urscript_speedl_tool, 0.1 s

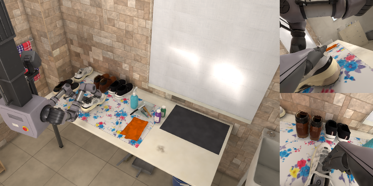R -413 1492 1712, -33 94 8, 74 21 64, 0, tips 14 43 125, 21 52 126, 5 44 69, -11 40 61, -27 37 56. L -527 1545 1637, 40 87 -30, -83 48 28, 30, tips 56 -104 74, 30 -144 96, 5 -153 102, -20 -145 97, -44 -122 86. Base. Camera 2333, 1 64 77, 100 -2 0

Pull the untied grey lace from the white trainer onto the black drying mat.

speedl(in_tool([0.044, -0.006, -0.052, 0.03, 0.10, -0.11]), a=5) # right
rq_move(255) # right
set_thumb([0.000, 0.000, 0.000]) # right
set_index([0.000, 0.000, 0.000]) # right
set_middle([0.000, 0.000, 0.000]) # right
set_ring([0.000, 0.000, 0.000]) # right
set_little([0.000, 0.000, -0.011]) # right
speedl(in_tool([0.000, 0.000, 0.000, 0.00, 0.00, 0.00]), a=5) # left
rq_move(216) # left
set_thumb([0.000, 0.000, 0.000]) # left
set_index([0.000, -0.001, 0.009]) # left
set_middle([0.000, 0.000, 0.000]) # left
set_ring([0.000, 0.000, 0.000]) # left
set_little([-0.001, -0.007, -0.014]) # left
set_base([0.000, 0.000, 0.00])
